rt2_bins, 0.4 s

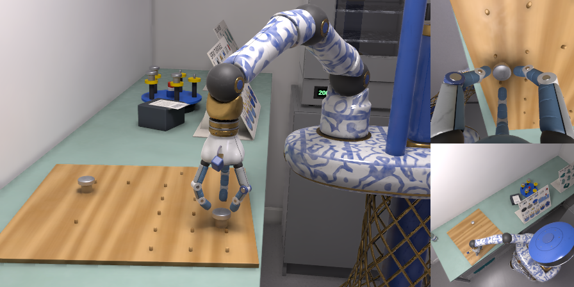R 361 530 68, 0 1 -100, 86 -50 0, 47, tips 0 -31 146, 27 16 146, -27 16 147. Base. Camera 255 1533 530, 11 -94 -32, -99 -13 2

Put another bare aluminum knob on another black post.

0 128 127 112 129 128 128 171 128 128 128 128 128 128 128 128 128 128 128 128
